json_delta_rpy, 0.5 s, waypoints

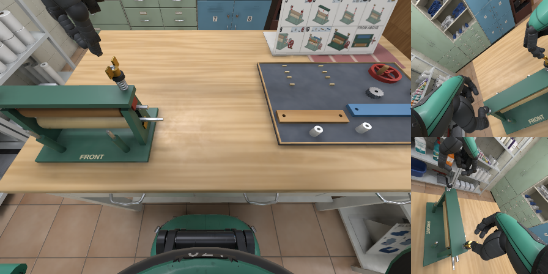R 422 174 254, 0 0 -100, 66 75 0, 17, tips 20 32 124, 24 65 125, 6 64 125, -10 40 66, -22 39 59. L 385 381 276, 1 1 -100, -100 -8 -1, 18, tips 17 -24 107, 17 -70 107, 6 -43 74, -10 -40 66, -21 -39 60. Base. Head 0 46. Camera 179 0 380, 50 0 -86, 0 -100 0

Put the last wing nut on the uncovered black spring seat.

{"right": {"position": {"x": 3.4, "y": -20.6, "z": -3.5}, "rotation": {"roll": 0.0, "pitch": 0.1, "yaw": -3.1}, "grip": 0.28, "thumb": {"thumb_x": -4.8, "thumb_y": -6.6, "thumb_z": 0.9}, "index": {"index_x": 0.0, "index_y": 3.0, "index_z": 0.0}, "middle": {"middle_x": 0.4, "middle_y": 3.8, "middle_z": 0.2}, "ring": {"ring_x": 0.0, "ring_y": 0.0, "ring_z": 0.1}, "little": {"little_x": 0.2, "little_y": 0.0, "little_z": 0.1}}, "left": {"position": {"x": 0.1, "y": 0.2, "z": 0.0}, "thumb": {"thumb_x": -0.7, "thumb_y": 0.8, "thumb_z": 0.0}, "index": {"index_x": -0.4, "index_y": -0.1, "index_z": -0.2}, "middle": {"middle_x": 0.0, "middle_y": -0.1, "middle_z": -0.5}, "ring": {"ring_x": -0.1, "ring_y": 0.0, "ring_z": -0.5}, "little": {"little_x": 0.2, "little_y": 0.1, "little_z": 0.0}}, "base": {"forward": 0.1, "left": -0.1, "turn_left": 0.0}}
